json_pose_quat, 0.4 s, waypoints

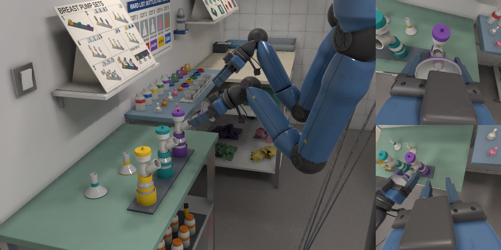R 511 -251 1073, 62 32 -71, 35 -93 -11, 36. L 541 -82 985, 82 -2 -57, -1 -100 1, 80. Base. Camera 190 1126 1485, 28 -88 -39, -95 -30 -2
{"right": {"position": [0.511, -0.251, 1.073], "rotation": [0.119, -0.914, -0.142, -0.360], "gripper": 0.036}, "left": {"position": [0.541, -0.082, 0.985], "rotation": [0.006, 0.885, -0.004, 0.465], "gripper": 0.080}, "base": [0.000, 0.000, 0.000]}

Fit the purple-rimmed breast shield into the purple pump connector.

{"right": {"position": [0.494, -0.256, 1.057], "rotation": [0.067, -0.910, -0.162, -0.377]}, "left": {"position": [0.547, -0.081, 0.979], "rotation": [0.006, 0.887, -0.006, 0.462], "gripper": 0.074}}
